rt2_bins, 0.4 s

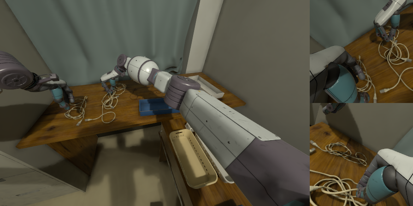R 916 226 185, 1 17 -98, 9 98 18, 0, tips 20 49 153, 25 63 155, 6 61 153. L 692 364 272, 1 0 -100, -98 -17 0, 34, tips 21 -31 153, 30 -85 155, 6 -85 155. Base. Head -9 40. Camera 229 -13 610, 76 -11 -64, -15 -99 0

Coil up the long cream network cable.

0 130 129 163 128 128 128 254 128 128 128 128 128 128 128 128 128 128 128 128 128 128 128 183 128 128 128 128 128 128 128 128 128 128 128 128 128 128
